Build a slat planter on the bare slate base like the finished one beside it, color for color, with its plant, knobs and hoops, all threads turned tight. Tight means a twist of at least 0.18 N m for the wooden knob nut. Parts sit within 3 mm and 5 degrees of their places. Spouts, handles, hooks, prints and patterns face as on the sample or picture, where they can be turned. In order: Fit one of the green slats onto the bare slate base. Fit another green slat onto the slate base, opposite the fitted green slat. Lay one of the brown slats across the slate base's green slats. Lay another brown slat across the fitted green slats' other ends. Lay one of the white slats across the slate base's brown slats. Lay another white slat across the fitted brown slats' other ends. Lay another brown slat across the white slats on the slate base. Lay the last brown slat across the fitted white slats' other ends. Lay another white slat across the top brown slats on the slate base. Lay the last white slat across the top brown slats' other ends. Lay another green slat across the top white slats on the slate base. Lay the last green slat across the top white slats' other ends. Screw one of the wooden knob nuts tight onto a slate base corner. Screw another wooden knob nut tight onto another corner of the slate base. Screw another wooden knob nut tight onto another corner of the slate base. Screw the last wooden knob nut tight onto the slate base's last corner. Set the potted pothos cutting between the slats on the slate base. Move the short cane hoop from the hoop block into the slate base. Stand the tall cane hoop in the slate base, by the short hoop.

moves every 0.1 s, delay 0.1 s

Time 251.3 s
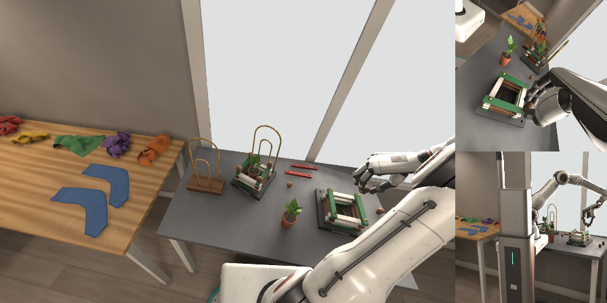C545 R636651356499600500409499542016t522547677i534582678m509586678r485561579l469560572e587553293

Rt501512496i499495498m500493497
Rt501512497
Ri499495499
hold
hold
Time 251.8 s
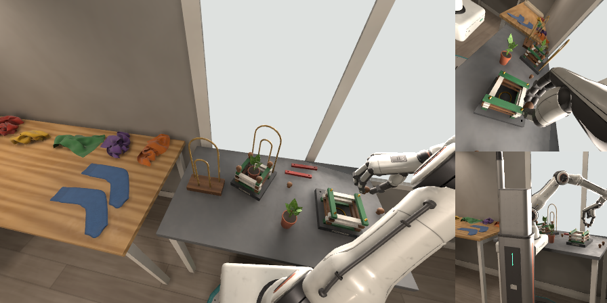C545 R636651356500600500409500542016t522546677i534582678m509586678r485561579l469560572e587553293

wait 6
R498499499
hold
hold
hold
R498503500
R497508500
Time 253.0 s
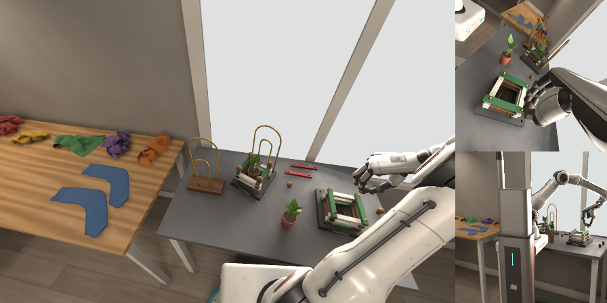C545 R636651356500600500409500542016t522546677i534582678m509586678r485561579l469560572e586553293

R497510500
R498508500
R499507500
R499507499
R499506499
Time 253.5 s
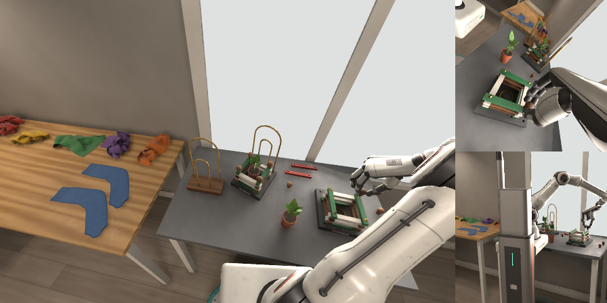C545 R635656356500600500409500542016t522546677i534582678m509586678r485561579l469560572e587554294

R499505499
R499503500
hold
Rt501514496i499495498
Rt501516495i498494498m499492497
Rt501518495i498493498
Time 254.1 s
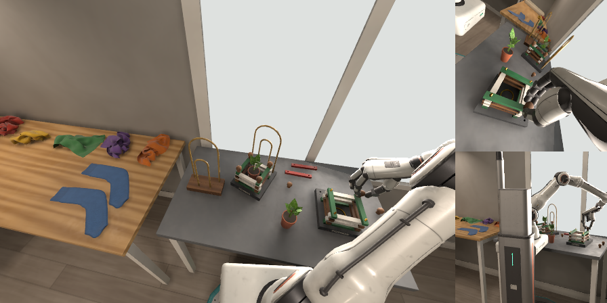C545 R636658356500600500409500542016t522546677i534581678m509585678r485561579l469560572e588555294

R498500499t501517495
hold
Ri499493497
R499500500500501500500t502520494i499492497m500491496
R500500499500506500500t502522493i498491497m500490496
R501500498500514500500i498491497
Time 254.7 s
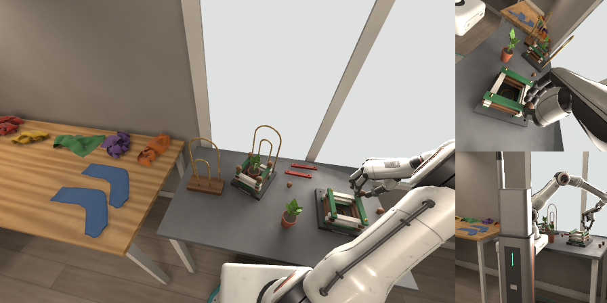C545 R636658356500600500409500542015t522547677i534581678m508585678r485561579l469560572e588555294

R500500498500525500500t501519494i498492497m500491496
R499501498500535499500t502520494i498491497m500489496
R498501498500543499500t502521493
R498501498500549499500
R497501498500550499500
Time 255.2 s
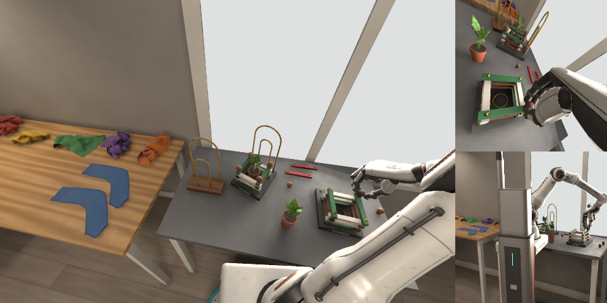C545 R636658356499600500436500577015t522547676i534581678m509586678r485561579l469560572e580546286

R497501498500549498500
R497501498500545498500
R497501498500540498500
R497502498500533499500
R497502497499527499500
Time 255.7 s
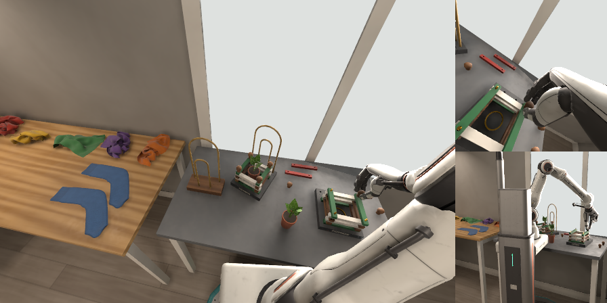C545 R635658356499600500528500596015t521548676i534582678m509587678r485561579l469560572e561534277

R497502497499522499500
R497502497499518499500t502519494i498489496m499486494
R497502497499514500500
R497502497499511500500
R498502497498510500500
